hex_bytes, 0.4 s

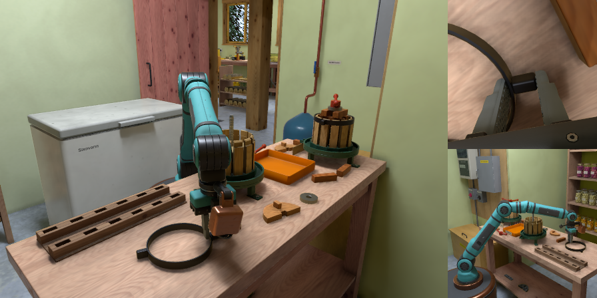R -25 475 719, 1 100 0, 92 -1 40, 30. Base. Camera 500, 0 32 95, 100 0 0

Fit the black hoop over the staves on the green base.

8448496578058007E6FF6800800800
